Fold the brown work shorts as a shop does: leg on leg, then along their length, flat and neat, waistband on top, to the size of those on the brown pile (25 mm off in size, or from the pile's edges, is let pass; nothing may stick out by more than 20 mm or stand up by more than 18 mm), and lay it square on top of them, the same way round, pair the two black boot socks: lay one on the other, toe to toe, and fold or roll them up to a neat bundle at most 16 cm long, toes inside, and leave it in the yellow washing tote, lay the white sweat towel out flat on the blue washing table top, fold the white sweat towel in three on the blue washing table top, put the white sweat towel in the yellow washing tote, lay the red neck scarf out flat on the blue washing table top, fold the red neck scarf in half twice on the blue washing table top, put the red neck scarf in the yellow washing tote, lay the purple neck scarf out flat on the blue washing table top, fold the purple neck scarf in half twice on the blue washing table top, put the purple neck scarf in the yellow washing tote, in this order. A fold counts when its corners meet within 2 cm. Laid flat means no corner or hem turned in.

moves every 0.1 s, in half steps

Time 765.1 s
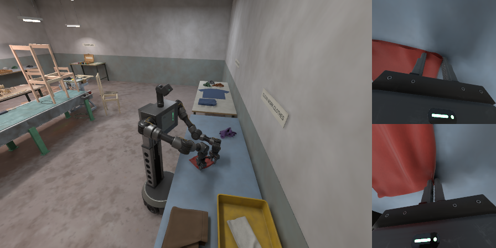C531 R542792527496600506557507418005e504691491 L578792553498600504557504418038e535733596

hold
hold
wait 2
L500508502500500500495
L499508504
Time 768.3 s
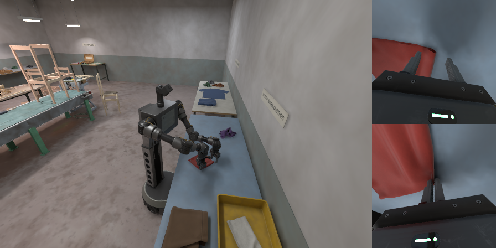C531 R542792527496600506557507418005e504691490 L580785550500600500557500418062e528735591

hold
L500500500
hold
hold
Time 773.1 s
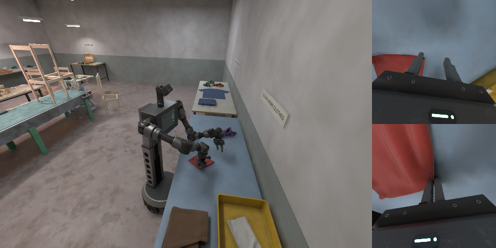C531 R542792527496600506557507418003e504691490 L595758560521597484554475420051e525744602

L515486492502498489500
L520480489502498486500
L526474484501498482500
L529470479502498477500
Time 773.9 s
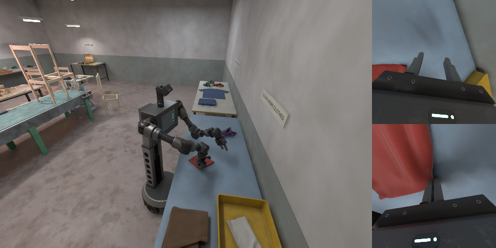C531 R542792527496600506557507418002e504691490 L605747551551585488546461420051e535740610

L519478465499504468500
L513488466499506470500
L509498468498508472500
L500514462488508478500
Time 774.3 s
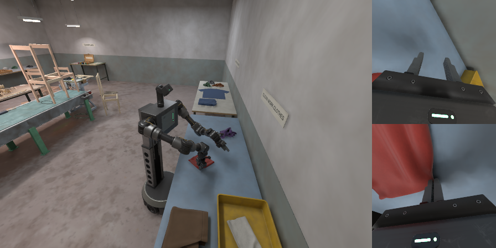C531 R542792527496600506557507418002e504691490 L607745544568572484533451419051e544735619

L487524433464508490500e519488531
L475526407441510501500e505500521
L465506394432514505500e505498519
L459450393444530495500e535466519
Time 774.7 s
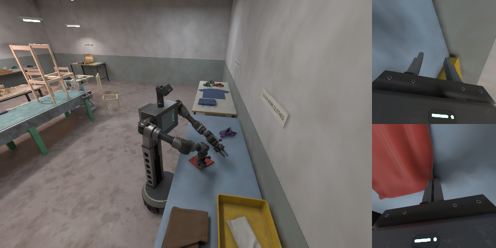C531 R542792527496600506557507418002e504691490 L601748526566559454527424441051e548733624

L455404406465544483500e570420517
L444402428481550483500e584394519
L437434457494548491500e579384524
L440466489504544501500e568382530
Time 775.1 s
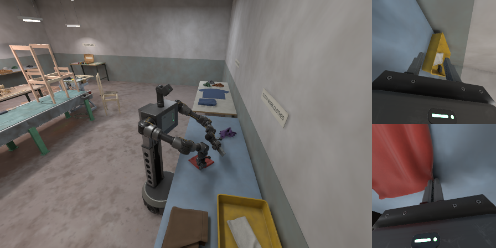C531 R542792527496600506557507418002e504691490 L590731513552546428500416446051e563714628

L451494522513538508500e556380536
L462514555523530515500e549374543
L477528583529520520500e537378543
L489534607536510523500e528382546
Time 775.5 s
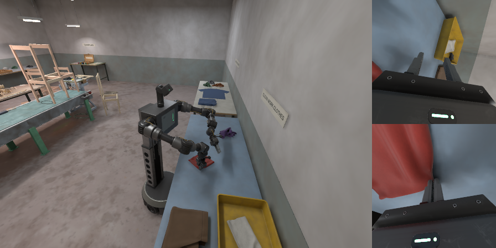C531 R542792527496600506557507418002e504691490 L583735526533562429498426433051e573690637

L500536626538500524500e515394546
L508532638539490526500e508400547
Re500502502 L512528650539482526500e502402550
L512520652536478525500e496412549
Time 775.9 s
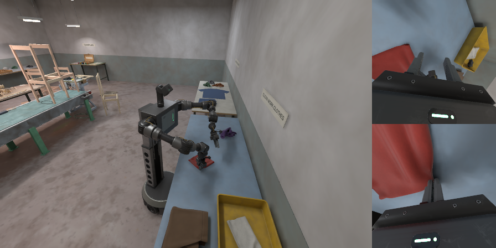C531 R542792527496600506557507418002e504691490 L584741555526583451516446417051e575669647

L510514652536474525500e491422546
L507506647534470523500e488432540
L503500633529468520500e486440539
L499496618527470516500e487452530
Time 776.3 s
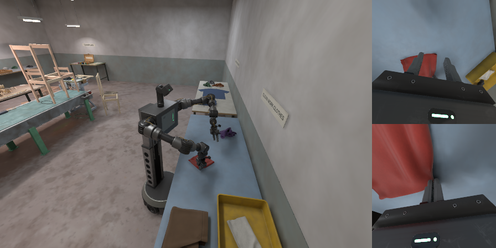C531 R542792527496600506557507418002e504691490 L586743585520595475541469414051e572655658

L496494604523474515500e486460529
L493494586518476511500e488468524
L494492562515482508500e491472518
L493486532511492504500e496480499
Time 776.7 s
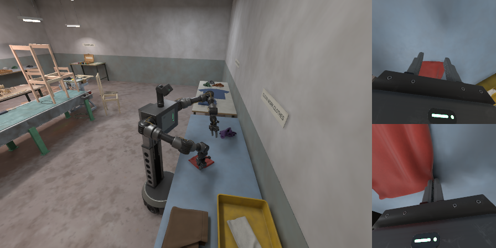C531 R542792527496600506557507418002e504691490 L584741601516598490555483418051e570649663

L495484509e497480494
Le499490494
L500498498502500500500
hold
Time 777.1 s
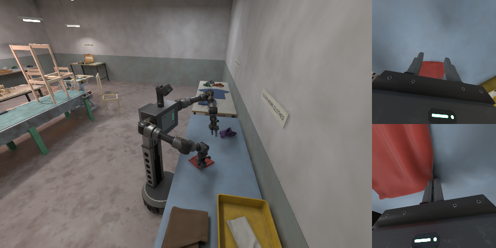C531 R542792527496600506557507418002e504691490 L584740602515598492556484418051e570646663

L502500500
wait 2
R498504500
R498502500498498500500
R498494502
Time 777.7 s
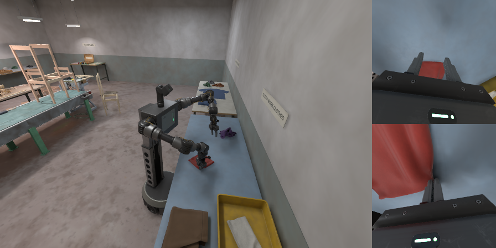C531 R542792527496600505557507418002e504691490 L584740602515598492556484418051e570646663

R499486504496498501500
R499478506496498501500
R499470508494498499500
R500464510494498499500
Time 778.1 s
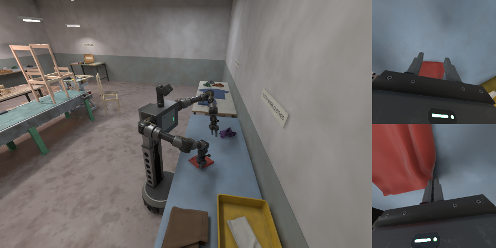C531 R542787528496600502558504419002e505688491 L584740602515598492556484418051e570646663

R500460512492496499500
R498456512492492501500
R498456512490488504500
R498454514491484506500
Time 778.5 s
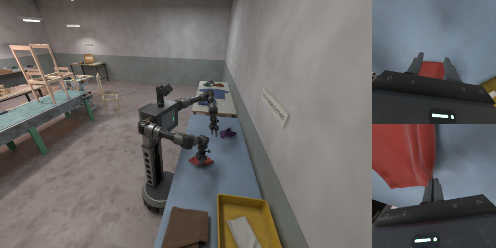C531 R542778531495600496564500423002e507681494 L584740602515598492556484418051e570646662

R498454514491480507500e519450542
R498454514491480507500e519442546
R498456514489480508500
R497456517489480508500
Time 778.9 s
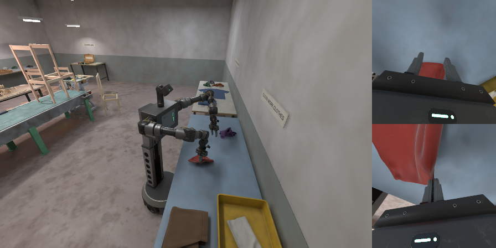C531 R542768534491599488574498433002e511671503 L584740602515598492556484418051e570646662

R499456516491480507500e509458545
R498462514493484507500e507454543
R500468512493486507500e505462544
R500474510495488505500
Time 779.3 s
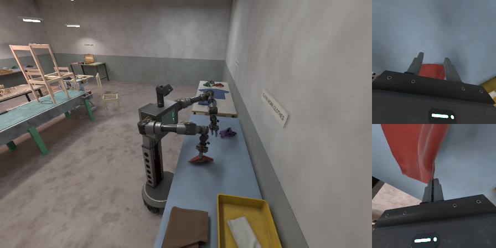C531 R541761537488598482581499442002e512663512 L584740602515598492556484418051e570646662

R501478508494490503500
R499486506496494503500
R499492504498496502500
hold
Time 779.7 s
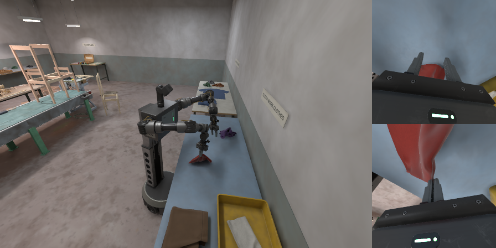C531 R541758538487597479584499445002e513661516 L584740602515598492556484418051e570646663

hold
hold
hold
hold
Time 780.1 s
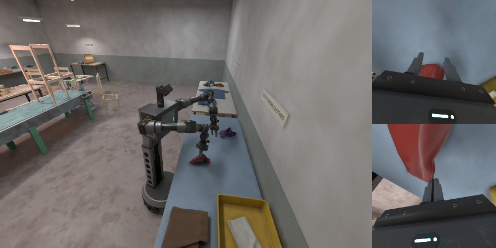C531 R541758538487597479584499445002e513661516 L584740602515598492556484418051e570646663

hold
hold
R502496498500498500500
R502492498500494500500
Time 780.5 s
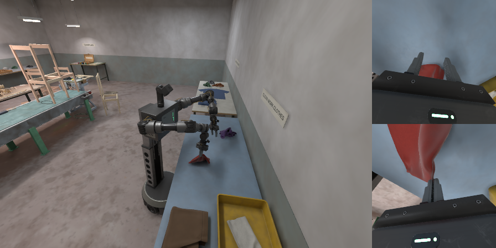C531 R542758538487597479584499446002e513660516 L584740602515598492556484418051e570646663

R504488497498488500500
R504482497496482501500
R507476495496476501500
R509470493496472501500
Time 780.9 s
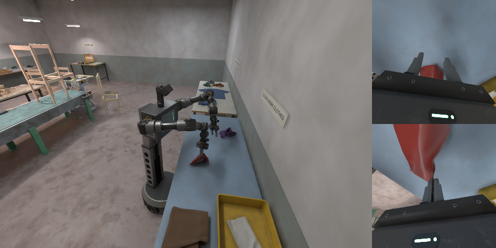C531 R543754537490596475591498459002e512657517 L584740602515598492556484418051e570646663

R509466491496468503500
R508462487494464503500
R510460484494462503500
R510460484494462503500
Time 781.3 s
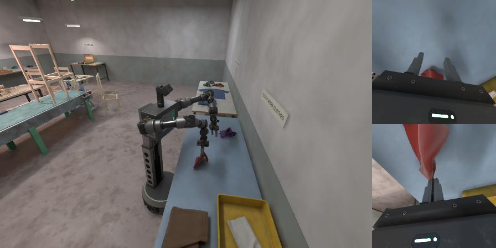C531 R545746534496595470599499483002e511650518 L584740602515598492556484418051e570646662

R510462484494462501500
R509462482494462501500e488452502
R511462480494462501500e488454500
R509462480492462499500
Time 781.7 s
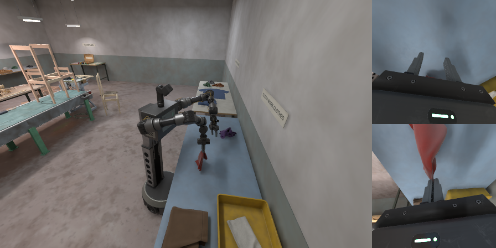C531 R547738531504594466599500511002e509641518 L584740602515598492556484418051e570646662

R508462474489462498500
R507462470489464496500
R506462465489464496500
R506462461489464496500
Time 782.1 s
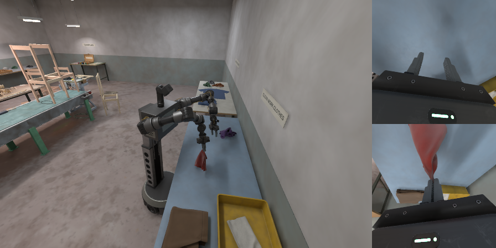C531 R549730524516591461593499537002e506632515 L584740602515598492556484418051e570646663

R506464459489466496500
R506464459489466494500
R504466459489466494500
R501466457489466496500
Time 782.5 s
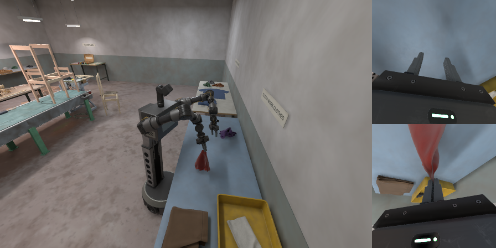C531 R550723516530586459581500559002e501624509 L584740602515598492556484418051e570646663

R503468457489466492500e477480443
R505466457488466488500
R503470455488468486500
R503468455488470486500
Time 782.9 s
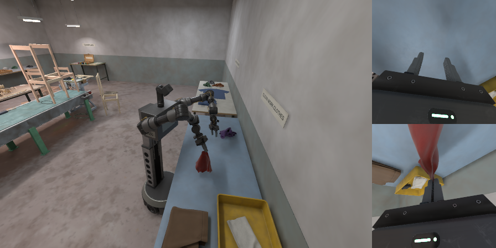C531 R550717507546580461565500576002e496620498 L584740601515598492556484418051e570646663

R500472462490472485500
R501474465490476487500
R499480470492480489500
R502484475494484491500
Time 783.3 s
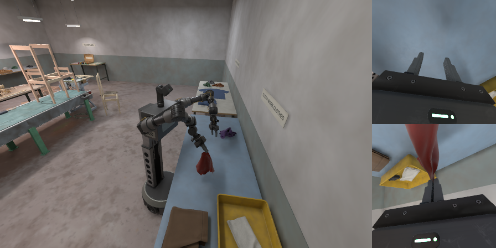C531 R550712500559573465552500586002e490617488 L584740602515598492556484418051e570646663

R501490484495488495500
R500494490
R499496496498498498500
hold
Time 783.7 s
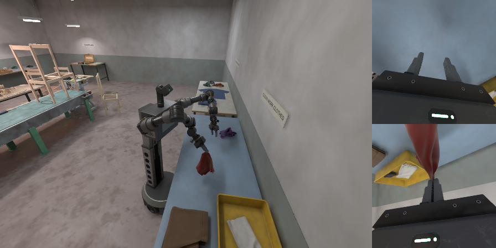C531 R551711498562571466548501588002e488616485 L584740602515598492556484418051e570646663

hold
hold
hold
hold
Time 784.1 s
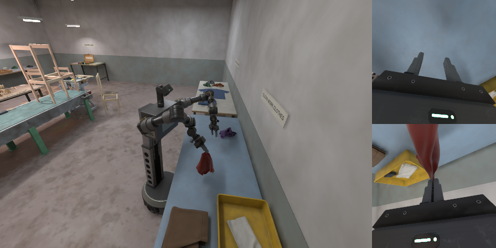C531 R551711498562571466548501588002e488616485 L584740602515598492556484418051e570646663

hold
hold
hold
hold
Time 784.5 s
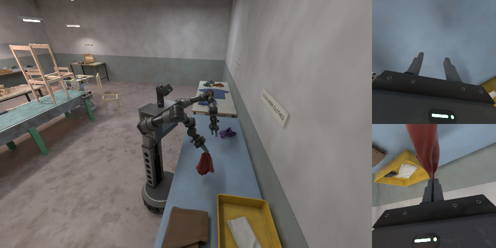C531 R551711498562571466548501588002e488616485 L584740602515598492556484418051e570646662

hold
hold
hold
hold
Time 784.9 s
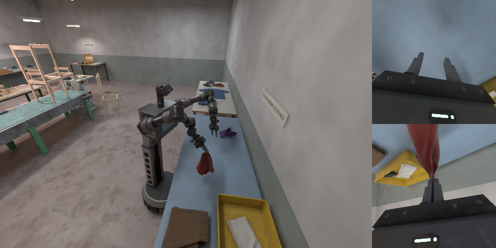C531 R551711498562571466548501588002e488616485 L584740602515598492556484418051e570646662

L497500496498498502500
L494500491497498505500
L489502482493496509500
L485506470490494512497
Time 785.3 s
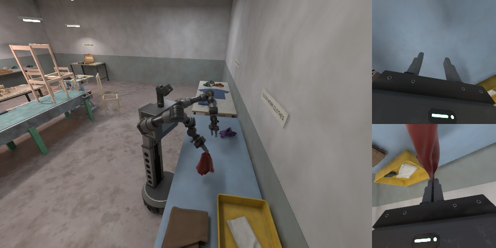C531 R551711498562571466548501588002e488616485 L583740599511599489558484420051e570647662

L479508459486490516500
L476508451485488521500
L472508442479486524500
L470510438478486526500
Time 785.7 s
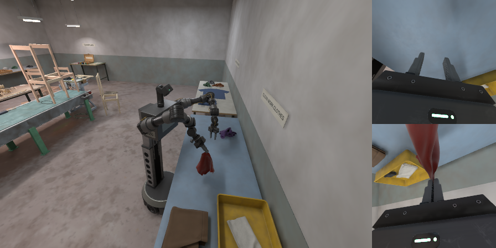C531 R551711498562571466548501588002e488616485 L577742588498597477567485428048e571651661

L467510434478486528500
L467508434478486528500e507530491
L467508432476484528500e506532497
L469506434476484528497
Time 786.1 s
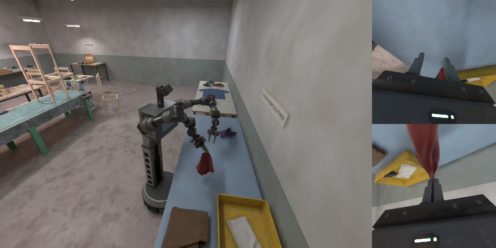C531 R551711498562571466548501588002e488616485 L571744574482591461577489438048e572658659

L469508434476484528500
L469506434476486528500
L472506440478486526500
L475504445481488523500
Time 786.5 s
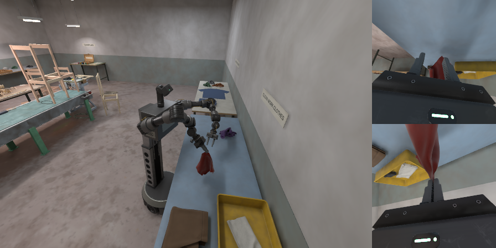C531 R551711498562571466548501588002e488616485 L565745561470579446585496447045e573667657

L479504455485490519500
L482502464486492514500
L488502478491494509500
L494502487495496505500
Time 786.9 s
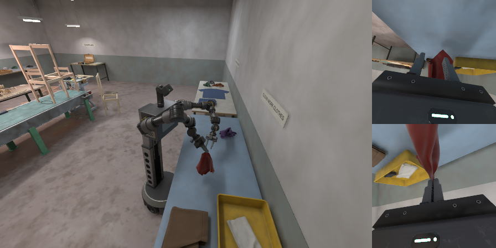C531 R551711498562571466548501588002e488616485 L562746555466572439588500452045e573674656

L497500492496498503500
hold
hold
hold
L500500498498500500500
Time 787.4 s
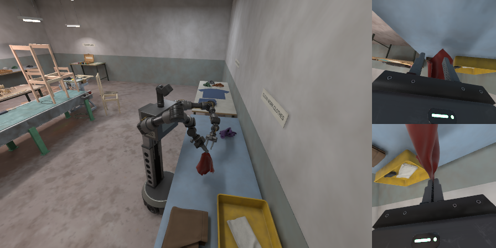C531 R551711498562571466548501588002e488616485 L561746554466570438588500452045e573675656

L497502492496500503500
L493504483493500505500e501510492
L490506473487500506500e500518490
L486508464481500509500
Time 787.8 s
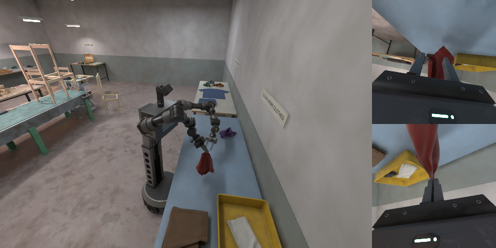C531 R550711498562571466548501588002e488616485 L560747550463565433588500452045e573677655

L483510458478500512500
L478510451474500514500
L477512445472498515500
L479510447472498515500
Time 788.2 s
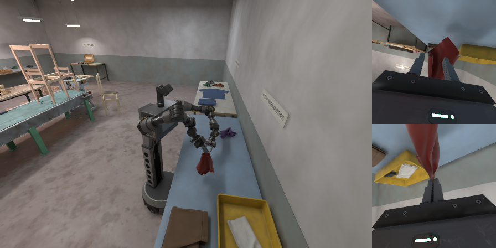C531 R551711498562571466548501588002e488616485 L555749539458547423588500452045e572688652

L480510453474500512500
L486506462479500509500
L489506469483500509500
L493504481489498506500
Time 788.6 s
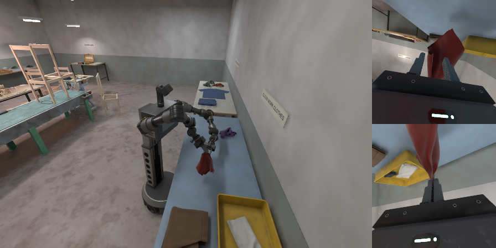C531 R551711498562571466548501588002e488616485 L553751532455533417588500452045e570699647

L494502489494498503500
L497500494
L498500498498500500500
hold
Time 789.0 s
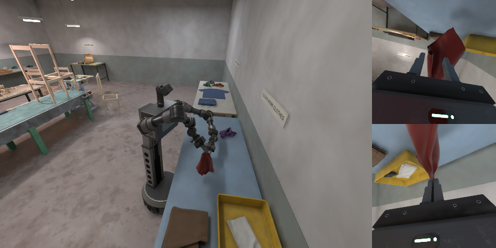C531 R551711498562571466548501588002e488616485 L552751531455531416588500453045e569701647

hold
hold
R500500500500498500500
R500500500500496500500
R502500502500494500500
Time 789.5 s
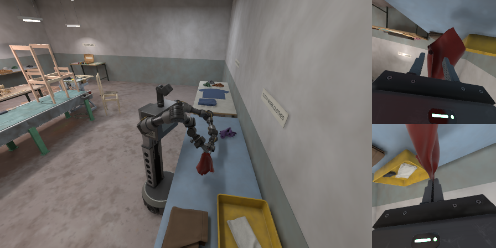C531 R551711498562571467546501589002e488616484 L552751531455531416588500453045e569701647

R505500503502492500500
R505498505500490500500
R505498505500488500500
R507500507500484500500
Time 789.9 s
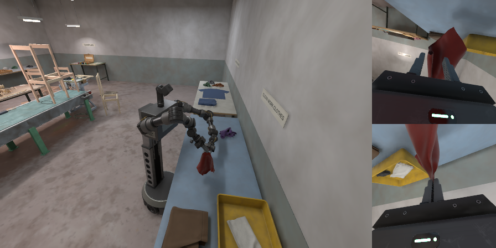C531 R552710499564571472540501592002e487617481 L552751531455531416588500453045e569701647

R509502507500482500500
R507500509500480500500
R507500509502480500500
R508500511502480500500
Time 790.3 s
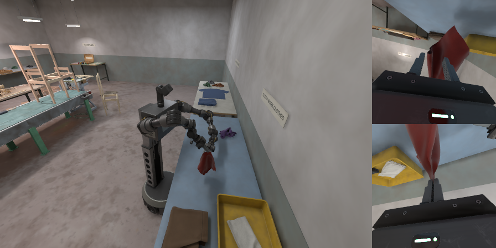C531 R554711501568571481527500596002e484619474 L552751531455531416588500453045e569701647

R508498511500480498500
R508498511500480500500e484508474
R506500511500480500500
R506500509500480500500
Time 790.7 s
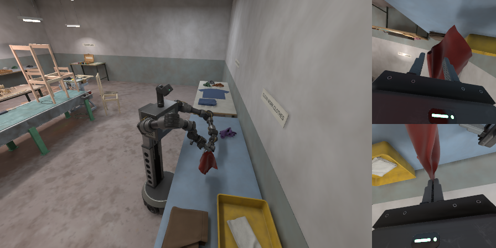C531 R555711503570571490513501599002e481622469 L552751531455531416588500453045e569701647

R506500511500480500500
R506500509502480500500
R504500512502480500500
R504500512500482500500
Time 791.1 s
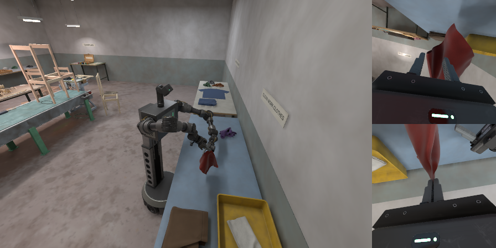C531 R557711505570571501499500600002e478625463 L552751531455531416588500453045e569701647

R506498513500482498500
R506498513500480498500
R504498512500480500500
R502498510500484500500
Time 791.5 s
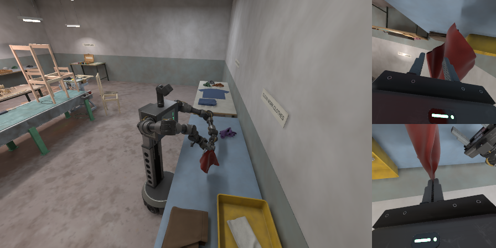C531 R558711508570571510485501599002e476628459 L552751531455531416588500453045e569701647

R502500510502486500500
R501500508500488500500
R501500506500490500500
R501500504500494500500
